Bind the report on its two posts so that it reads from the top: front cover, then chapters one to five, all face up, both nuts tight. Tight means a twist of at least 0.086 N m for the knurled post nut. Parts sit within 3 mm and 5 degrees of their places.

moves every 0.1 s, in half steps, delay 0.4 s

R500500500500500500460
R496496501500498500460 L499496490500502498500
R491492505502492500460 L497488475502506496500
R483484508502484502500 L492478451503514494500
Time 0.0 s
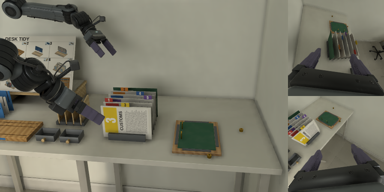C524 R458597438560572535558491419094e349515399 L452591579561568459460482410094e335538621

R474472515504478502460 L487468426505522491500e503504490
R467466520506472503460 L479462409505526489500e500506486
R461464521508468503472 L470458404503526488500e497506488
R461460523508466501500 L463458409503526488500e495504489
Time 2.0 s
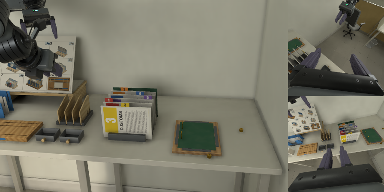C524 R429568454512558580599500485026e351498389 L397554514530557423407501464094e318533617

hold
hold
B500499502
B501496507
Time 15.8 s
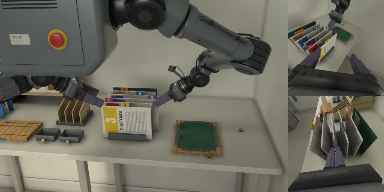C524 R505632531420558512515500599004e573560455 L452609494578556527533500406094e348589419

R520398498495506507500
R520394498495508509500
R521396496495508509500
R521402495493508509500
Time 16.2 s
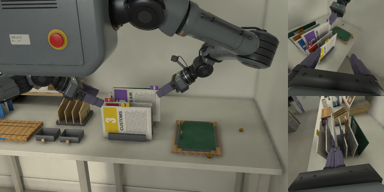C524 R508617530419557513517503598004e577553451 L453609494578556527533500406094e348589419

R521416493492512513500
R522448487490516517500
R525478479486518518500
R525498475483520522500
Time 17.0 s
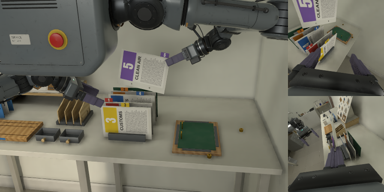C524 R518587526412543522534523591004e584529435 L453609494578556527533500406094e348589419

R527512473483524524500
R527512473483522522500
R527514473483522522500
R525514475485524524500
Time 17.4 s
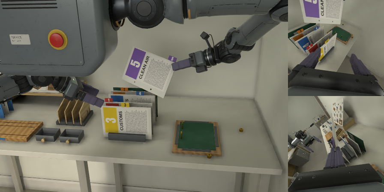C524 R524591519411531533544542579004e585517432 L453609494578556527533500406094e348589419

R525516473485524524500
R527520473483522524500
R527528475483522522500
R527540473483524522500
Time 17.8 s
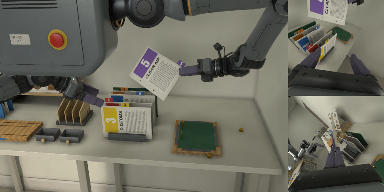C524 R530594514414521546549559564004e584514430 L453609494578556527533500406094e348589419

R527550473483524524500
R527554473483524524500
R527556473483522522500
R529558473483522522500
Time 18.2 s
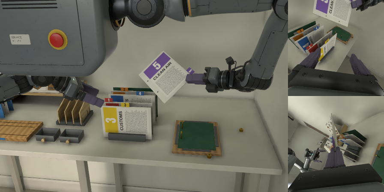C524 R536600508420514558547575546004e584518429 L453609494578556527533500406094e348589419

R529558473483524524500
R527556473483524524500
R528558471483524522500
R529558473483524522500
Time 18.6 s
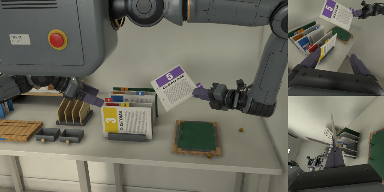C524 R543612501429510570539588527004e583531428 L453609494578556527533500406094e348589419

R531558474483524522500
R529558473485522522500
R527556475485520520500
R521554480488516517500e471548472
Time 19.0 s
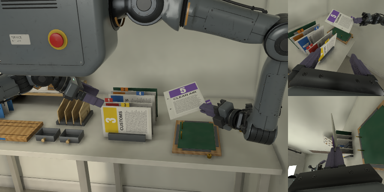C524 R549625495442509581526596508004e580544425 L453609494578556527533500406094e348589419

R516546488493512511500e471544472
R507536493e476534481
R502524500500502502500e481524490
R502512502
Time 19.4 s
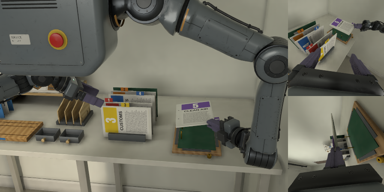C524 R555638490453511588511599494004e574556420 L453609494578556527533500406094e348589419

R500504500
hold
hold
hold
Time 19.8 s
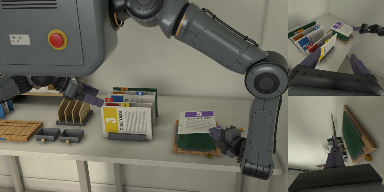C524 R556644489455512589509599491004e570562417 L453609494578556527533500406094e348589419

hold
R500504502
R500508502502502498500
R500514502
R500518502502500500500
R498520502
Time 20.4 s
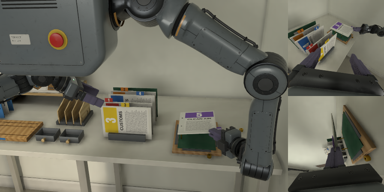C524 R556644489455512589509599491004e570562417 L453609494578556527533500406094e348589419

R498520500
R500524500
R500526500
R500524500
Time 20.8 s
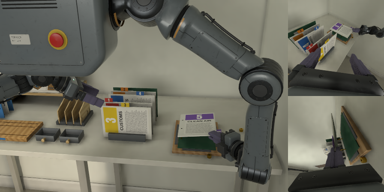C524 R556648489456511589509599492004e567567417 L453609494578556527533500406094e348589419

R500518500
R500510500
hold
hold
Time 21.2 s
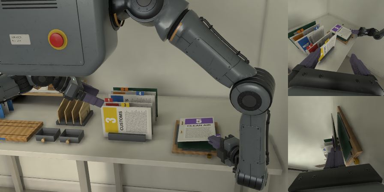C524 R556654489456511589509599492004e562573417 L453609494578556527533500406094e348589419

hold
R500498500500500500532
hold
hold
hold
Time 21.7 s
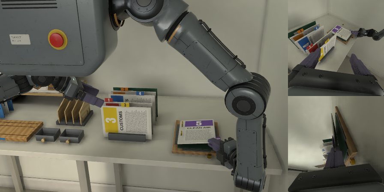C524 R556655489456511589509599492004e561575417 L453609494578556527533500406094e348589419

hold
hold
hold
hold
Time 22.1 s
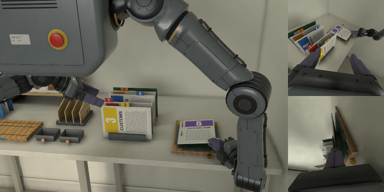C524 R556655489456512589510599492012e561574417 L453609494578556527533500406094e348589419

R502500496
R507500491
R515496480
R520492470502498498500e493498479
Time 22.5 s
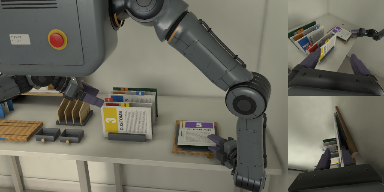C524 R556655489456511589509599492036e561575417 L453609494578556527533500406094e348589419

R520478470505494495490e501488478
R511462477509490489500e516470484
R501452494512484483500e531460496
R488452513517480480500e535458508
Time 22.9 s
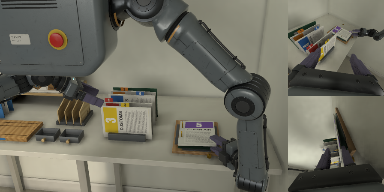C524 R559654485455511589510599493036e560575414 L453609494578556527533500406094e348589419

R476458527519476478500e534462518
R467472536519474478500
R465478542519474476500
R465480542519476476500
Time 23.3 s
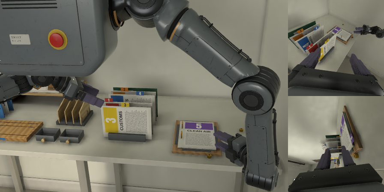C524 R559645484447509584522598504026e566567413 L453609494578556527533500406094e348589419

R465480542517476476500
R465482540517476476500
R467482540517476476500
R467482540517476478500
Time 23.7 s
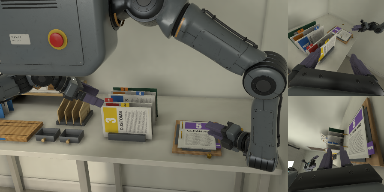C524 R552639492433508574536590523026e572561421 L453609494578556527533500406094e348588418

R467482540519476478500
R467482540519476476500
R467482540517476476500
R467482540517474476500
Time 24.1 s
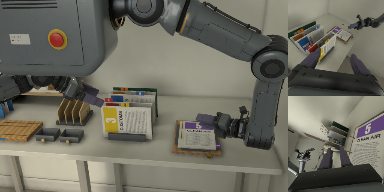C524 R544635502423511562545578542026e578553430 L453609494578556527533500406094e348588418

R469484540517474476500
R469484542517476476500
R469484540519476474500
R469484539519476474500
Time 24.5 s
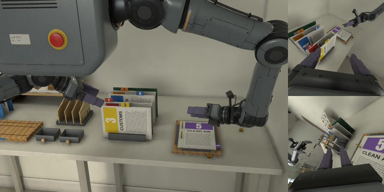C524 R536631510415518549548563561026e581546437 L453609494578556527533500406094e348588418

R469484540517476476500
R469484542517476476500
R469484542517474476500
R469484542517474476500
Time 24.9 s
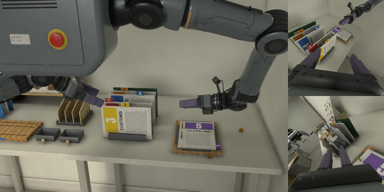C524 R529628519411528536545543578026e582541444 L453609494578556527533500406094e348588418

R471486543519476476500
R469488540519476476500
R467498538517476478500
R465512538515478478500
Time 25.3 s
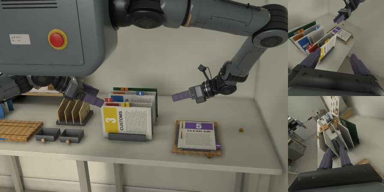C524 R522624529411540524535524590026e582539453 L453609494578556527533500406094e348588418

R462524532514482482500e483500554
R459530523510488487500
R458532515505494493500
R457532509
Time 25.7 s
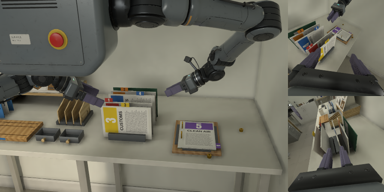C524 R515624537416552515521506598026e579538464 L453609494578556527533500406094e348588418

R463526506
R473516505500500500500
R486510502
hold
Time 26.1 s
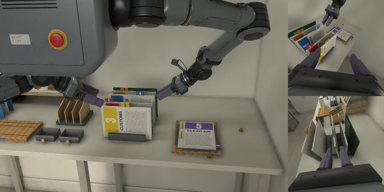C524 R505631541418557512515500599026e575541472 L453609494578556527533500406094e348589419

hold
hold
R500500500500500500474
hold
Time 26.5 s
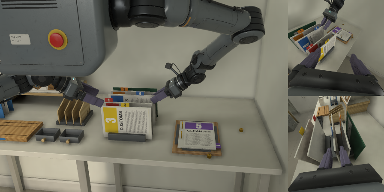C524 R501633542418557512515500599026e574543474 L453609494578556527533500406094e348589419

hold
hold
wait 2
R500494500
R504484500
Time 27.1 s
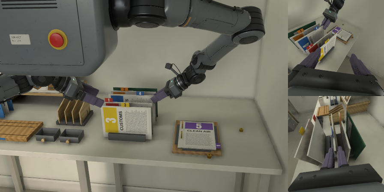C524 R501633542418557512515500599005e574543474 L453609494578556527533500406094e348589419

R508464499
R514442498500502504500
R520420498497504506500
R523404497495506507500
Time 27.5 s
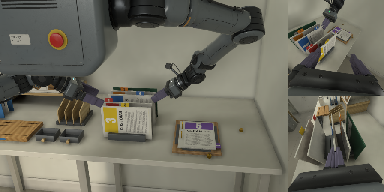C524 R501633542419557512515500599004e574542474 L452609494578556527533500406094e348589419

R525396497493508509500
R525396497493510511500
R525408493492512513500
R530430486490514517500
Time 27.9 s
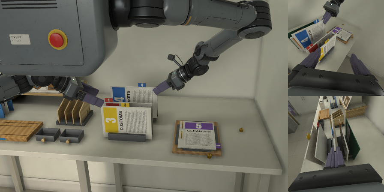C524 R505618541418555513517502598004e579534467 L453609494578556527533500406094e348589419

R535458476487516521500
R538488468485520522500
R539504464483524522500
R541510463483524524500
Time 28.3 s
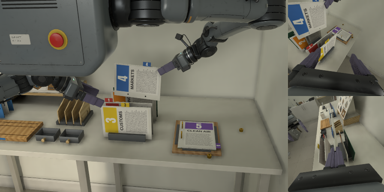C524 R511597540415550517525510596004e583528455 L453609494578556527533500406094e348589419

R543510461483524524500
R543510461483524524500
R543510463483522524500
R543510463483522524500
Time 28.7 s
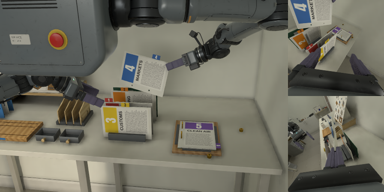C524 R519595533411538526538527589004e585527442 L453609494578556527533500406094e348589419

R543510463483524524500
R543510461483524524500
R543512463483524524500
R541516465483524524500
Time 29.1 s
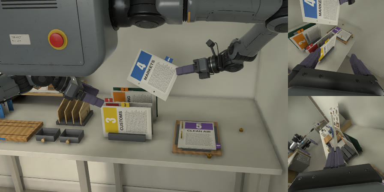C524 R529597524411526538546546576004e584525433 L453609494578556527533500406094e348589419

R534526466483524524500
R528536467483524524500
R522544466483522524500
R518550468483522524500
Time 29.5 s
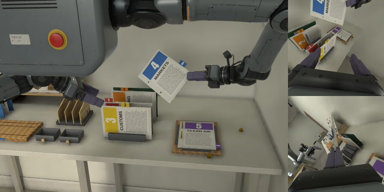C524 R539600516416517551549564560004e584524428 L453609494578556527533500406094e348589419

R518552468483524524500
R518552468485524524500
R518552468485524524500
R516554468483524524500
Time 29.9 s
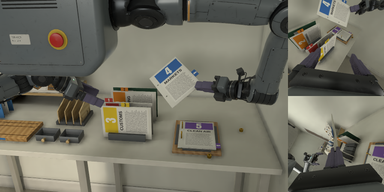C524 R545608509424511564545579541004e584530431 L453609494578556527533500406094e348589419

R518554468483524524500e481562492
R520554468485524524500e477562477
R518556466483524524500e476558469
R518556468483522522500e474552463
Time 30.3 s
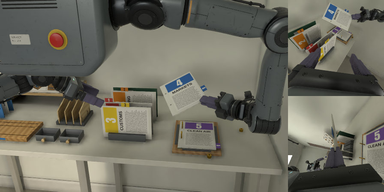C524 R549620501435507576535591521004e582543435 L453609494578556527533500406094e348589419

R520554472485520520500e470548462
R515552478490516515500e468548468
R508544487493512509500e473542476
R503532494e479534487
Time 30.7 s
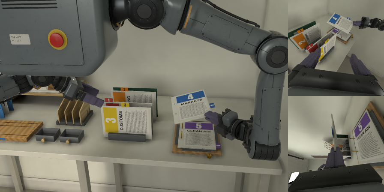C524 R553632494449508585520598503004e576556429 L452609494578556527533500406094e348589419

R502520500e483524492
R502510502e489514493
Re497506496
hold
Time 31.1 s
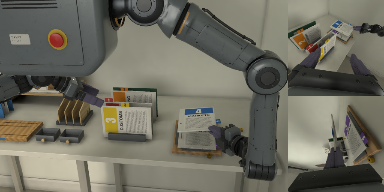C524 R556643489457510590510599494004e570565424 L452609494578556527533500406094e348589419

hold
R500498500502500502500
hold
hold
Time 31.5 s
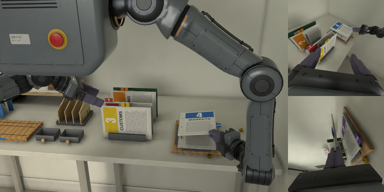C524 R556645489457510590510599494004e569566423 L452609494578556527533500406094e348589419

R500502500
R500504500
R498508500e491510491
R498514500e485514488
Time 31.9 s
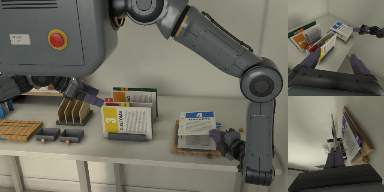C524 R556645489457510590509599494004e569566423 L452609494578556527533500406094e348589419

R498516498e483520490
R500516500e481522492
R502522500e475526491
R500526500e471530490
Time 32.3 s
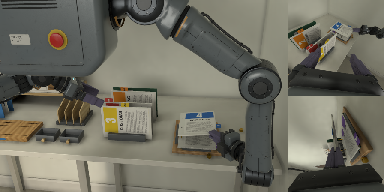C524 R556647489457510590509599494004e567569421 L453609494578556527533500406094e348589419

R498522500e475526493
R500516500e480518496
hold
R500502500
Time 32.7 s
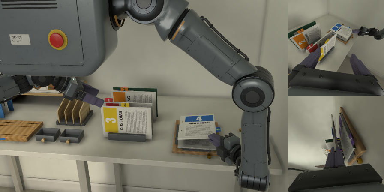C524 R556651489457509590509599494004e562574419 L453609494578556527533500406094e348589419

hold
hold
R500498500500500500528
hold
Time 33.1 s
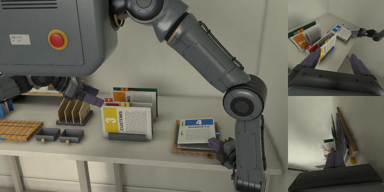C524 R556654489457510590509599494004e560577418 L452609494578556527533500406094e348589419

hold
hold
R500500500
hold
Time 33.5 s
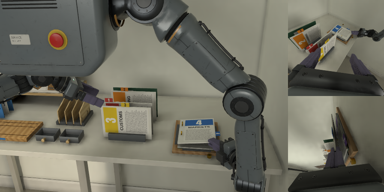C524 R556655489457510590510599494004e560576418 L452609494578556527533500406094e348589419

hold
R505500495
R510498485
R517494474500498498500e493500479
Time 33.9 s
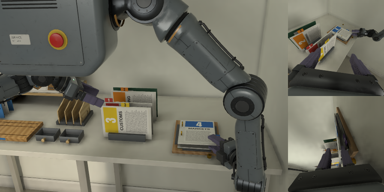C524 R556654489457510590509599494032e560577418 L453609494578556527533500406094e348589419

R520486468502496496494e493494471
R515470474507492493500e509478477
R506454485512486487500e528460485
R492450499515480480500e539452497
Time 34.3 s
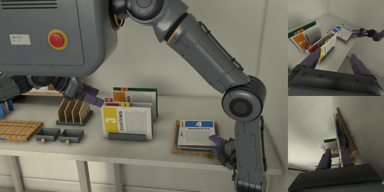C524 R558654487457510590510599494032e559577416 L452609494578556527533500406094e348589419

R481454508517478478500e537450507
R468466516517476476500e536458515
R459476519517474476500
R459480521517474476500
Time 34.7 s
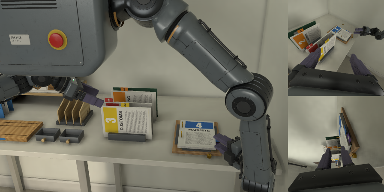C524 R560647482451508587518598501026e564569413 L452609494578556527533500406094e348589419

R461480519517474476500
R462480517517474476500
R462482517517476476500
R461482519517476476500
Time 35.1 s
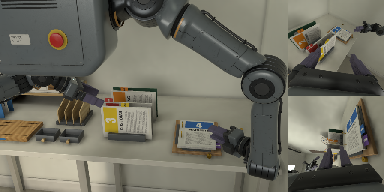C524 R553640485437507577534592519026e571561418 L453609494578556527533500406094e348589418

R463482520517474476500
R464482518517474476500
R464482518517476476500
R464482518517476474500
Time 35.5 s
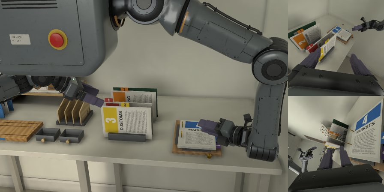C524 R544636490425511565544581538026e578551426 L453609494578556527533500406094e348589418

R464484518517474474500
R464484518517474474500
R463484520515474476500
R466484518515474476500
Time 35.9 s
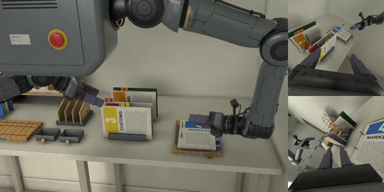C524 R535632494417517552549566557026e582540431 L453609494578556527533500406094e348589418

R466482518517474474500
R466482518517476474500
R466484518517476476500
R466486518517474476500
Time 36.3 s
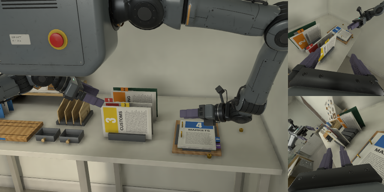C524 R527628498412527538547548574026e584534433 L453609494578556527533500406094e348589418

R465484520517474476500
R467486522517476476500
R467492522517476476500
R465506524515476476500
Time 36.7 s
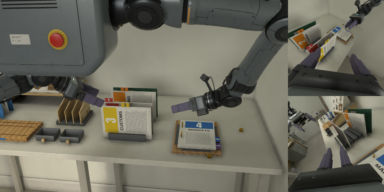C524 R519624502412540527539528587026e584531434 L453609494578556527533500406094e348589418

R463518526515478478500
R459528523510484485500
R459534519507490491500
R458536513505494495500
